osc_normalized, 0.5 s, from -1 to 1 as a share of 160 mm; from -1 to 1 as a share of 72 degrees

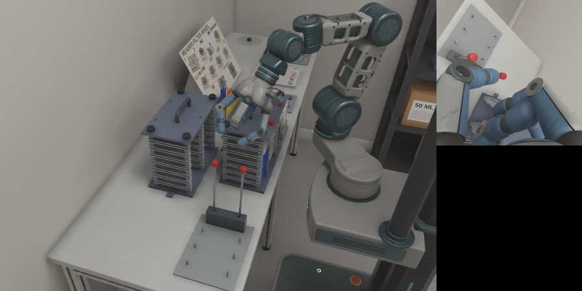R 402 146 326, 35 53 -77, 94 -21 29, 42, tips 0 -33 158, -15 0 129, 0 28 157, 23 0 97. Base. Camera 167 965 951, 25 -75 -62, -95 -32 1

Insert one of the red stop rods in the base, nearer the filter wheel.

[-0.239, 0.147, -0.318, 0.085, 0.171, -0.204, 0.48, 0.000, 0.000, 0.000, 0.000, 0.000, 0.000, 0.000, 0.000, 0.000, 0.000, 0.000, 0.000, 0.000, 0.000, 0.000]
